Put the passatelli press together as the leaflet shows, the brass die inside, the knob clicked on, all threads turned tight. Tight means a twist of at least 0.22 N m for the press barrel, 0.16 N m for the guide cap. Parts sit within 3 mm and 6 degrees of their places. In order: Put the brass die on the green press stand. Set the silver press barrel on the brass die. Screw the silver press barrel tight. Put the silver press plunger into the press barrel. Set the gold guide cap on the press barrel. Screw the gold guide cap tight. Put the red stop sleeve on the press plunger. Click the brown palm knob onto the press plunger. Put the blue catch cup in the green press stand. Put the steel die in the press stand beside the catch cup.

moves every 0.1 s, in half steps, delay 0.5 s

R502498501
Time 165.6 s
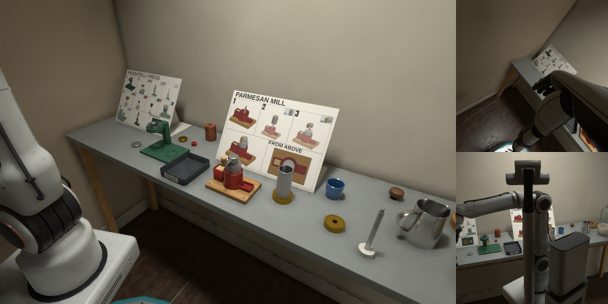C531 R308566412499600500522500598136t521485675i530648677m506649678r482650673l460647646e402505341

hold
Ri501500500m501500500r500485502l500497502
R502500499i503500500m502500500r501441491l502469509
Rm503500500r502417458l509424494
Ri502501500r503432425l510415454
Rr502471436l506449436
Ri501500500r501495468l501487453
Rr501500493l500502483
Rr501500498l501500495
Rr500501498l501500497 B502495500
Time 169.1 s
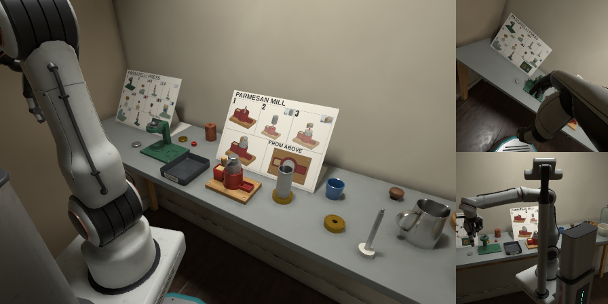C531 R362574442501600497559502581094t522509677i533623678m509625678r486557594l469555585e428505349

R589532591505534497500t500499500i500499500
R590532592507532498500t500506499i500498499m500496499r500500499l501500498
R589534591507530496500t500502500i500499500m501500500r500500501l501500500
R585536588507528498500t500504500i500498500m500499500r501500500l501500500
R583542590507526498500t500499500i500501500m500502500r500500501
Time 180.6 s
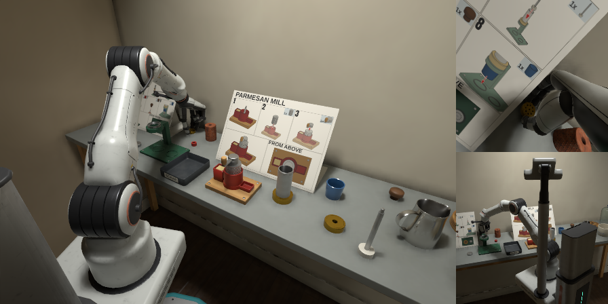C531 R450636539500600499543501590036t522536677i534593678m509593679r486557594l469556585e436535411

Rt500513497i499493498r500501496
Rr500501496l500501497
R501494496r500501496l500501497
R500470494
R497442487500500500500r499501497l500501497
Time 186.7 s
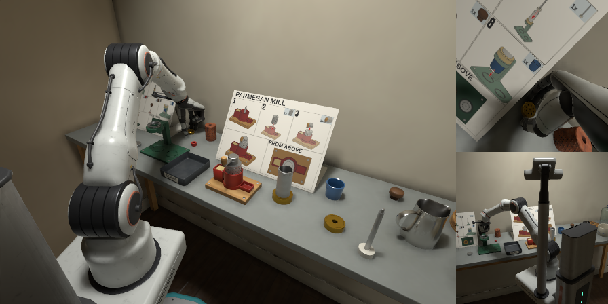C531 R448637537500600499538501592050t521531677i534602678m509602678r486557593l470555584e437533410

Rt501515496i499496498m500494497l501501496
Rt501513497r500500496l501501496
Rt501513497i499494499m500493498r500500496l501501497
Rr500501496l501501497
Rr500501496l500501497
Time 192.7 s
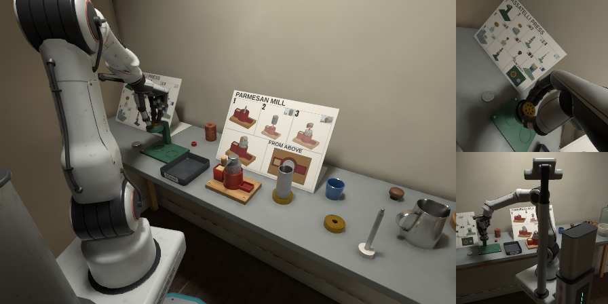C531 R418603491503600499525500597038t521537676i534596678m509597678r486561579l469560572e431507362

Rr500496506l501498505
Rr500498505
Rr500500503l501500502
Rr500500503l501500502
hold
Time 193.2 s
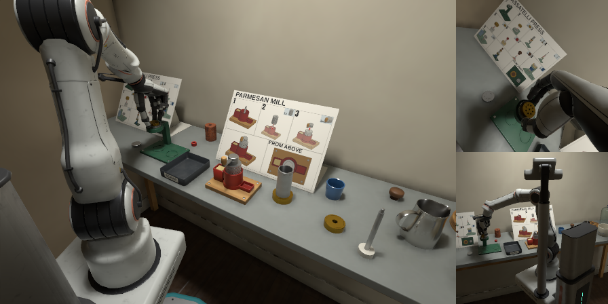C531 R417603491503600499525500597054t521529676i534605678m509605678r486560584l469557578e431507362

Rr500501502
hold
R502490499t500498500i500502500m500501500
R503464497
R510438493500502500500m500501500
R531420480500508500500
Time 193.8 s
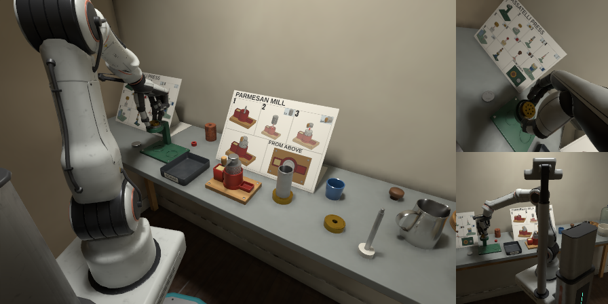C531 R417604491503600499525500597056t521528676i534605678m509606678r486556593l470555585e431507362

R558424462499512502500
R589454442499514502500
R607488428500514500500
R613502424500514500500
R617502423498516499500
R615502424498516499500
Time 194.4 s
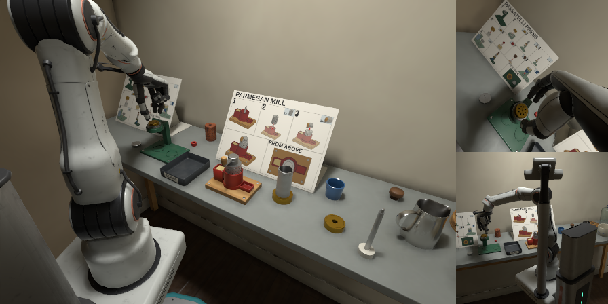C531 R420593489503600500527500596059t521526676i534607678m509607678r486557593l470555585e432506357

R615502424498516499500
R614502426499514498500
R615504424497514497500
R615504424497516497500
R614502426499516498500
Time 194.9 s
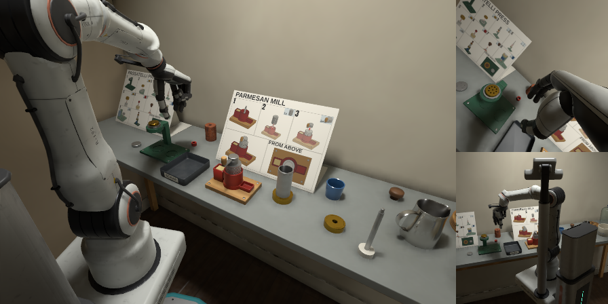C531 R448587472501600500540499592059t521526676i534607678m509607678r486557593l470555585e433505338

R617502425499516498500
R615504424498516499500
R617504425499516498500
R614504426497516497500
R615504422497516497500
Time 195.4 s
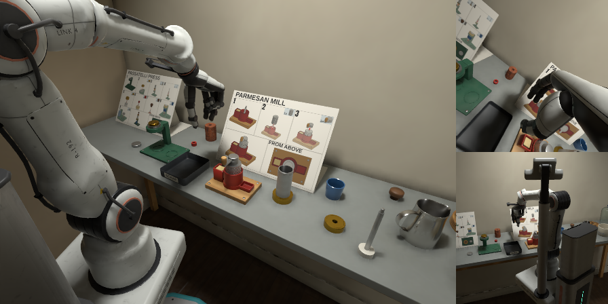C531 R478588452500600500552500586059t521526676i534607678m509607678r486557593l470555585e426507327

R615504424499514498500
R614502426499516498500
R610512427497516497500
R592534439497514497500
R569552453499512498500
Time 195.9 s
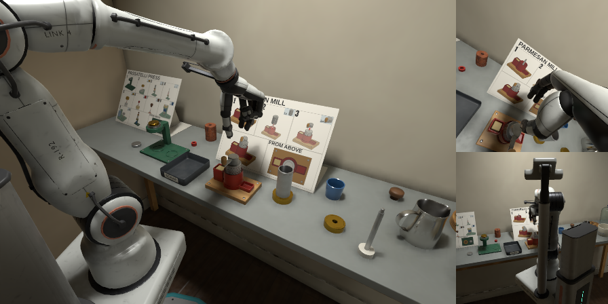C531 R509588432499600501563500577059t521526676i534607678m509607678r486557593l470555585e420507332

R539554473499510498500
R516542488
R503522497
R501506498499502498500
hold
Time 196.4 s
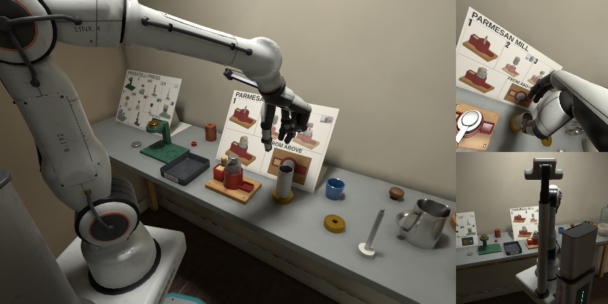C531 R538591413499600501573500568059t521526676i534607678m509607678r486557593l470555585e428505342

hold
hold
hold
R498500501
hold
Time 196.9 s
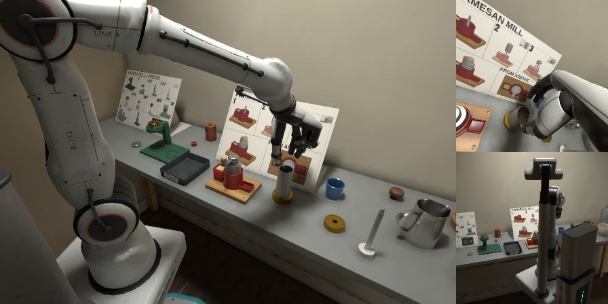C531 R544600409500600500576500565059t521526676i534607678m509607678r486557593l470555585e433505344

hold
R501518498
R501536496
R501544496
R501540498
R499538498
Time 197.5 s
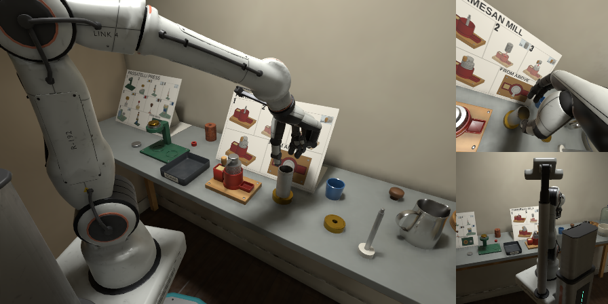C531 R544600409500600500576500565059t521526676i534607678m509607678r486557593l470555585e432505344

R498534499
R498532499
R498526499
R498514499
R498504499
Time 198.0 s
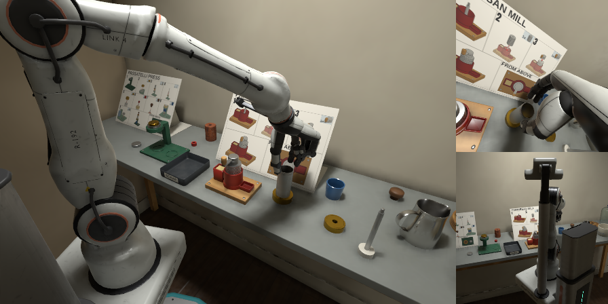C531 R544609409500600500576500565059t521526676i534607678m509607678r486557593l470555585e436505346

hold
hold
Rt500506500i500495500m500494500
Rt500511500i500489500m500488500
Rt500512500i500489500m500488500
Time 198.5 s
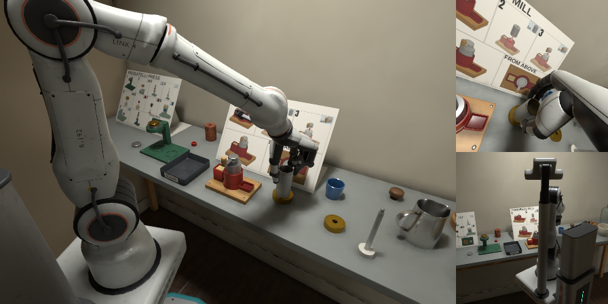C531 R544617409500600500576500565059t521526676i534607678m509607678r486557593l470555585e438505347

Rt500510500i500488500m500488500
Rt501502499i499499499m500497498
Rt501513496i499496498m500493496r500501497l500501497
Rt502524493i498492497m499489494r500500496l501500496
Rt502526493i498489497m499487495r500500496l501501496
Ri498488497m499485495r500500496l501501496
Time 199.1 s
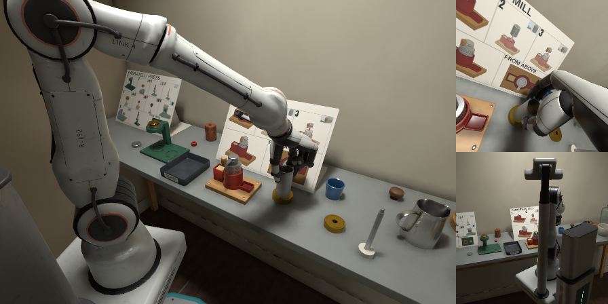C531 R544617409500600500576500565042t521535677i534598678m509598679r486557593l470555585e438505347

Rr500500496
Rr499501496l500501497
Rt503525493r499501496l500501497
hold
Rr500501496l500501497
